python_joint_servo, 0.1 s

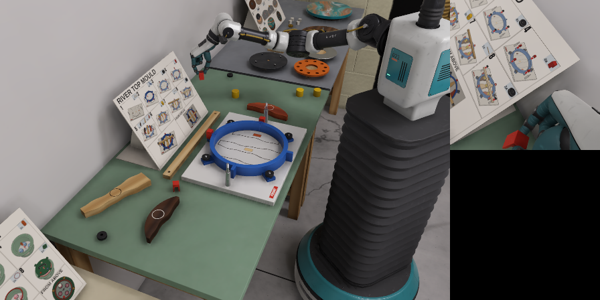R joints 29 60 72 53 -70 1, 481 -659 165, 0 0 -100, 95 -30 0, 6, tips 15 31 124, 15 60 125, 7 45 63, -10 43 56, -22 42 51. Torso joints 371. Base. Camera 1090 802 970, -35 -71 -61, -89 45 -1
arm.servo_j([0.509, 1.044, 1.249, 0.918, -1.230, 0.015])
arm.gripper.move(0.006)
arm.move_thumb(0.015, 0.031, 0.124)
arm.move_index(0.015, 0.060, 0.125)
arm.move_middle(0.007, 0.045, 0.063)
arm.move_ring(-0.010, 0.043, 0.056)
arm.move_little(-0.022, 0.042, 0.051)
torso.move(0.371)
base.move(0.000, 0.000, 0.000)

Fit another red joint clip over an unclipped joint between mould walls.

arm.servo_j([0.504, 1.045, 1.266, 0.912, -1.235, 0.028])
arm.gripper.move(0.000)
arm.move_thumb(0.017, 0.051, 0.117)
arm.move_index(0.019, 0.040, 0.117)
arm.move_ring(-0.010, 0.043, 0.055)
base.move(0.011, 0.020, -0.015)
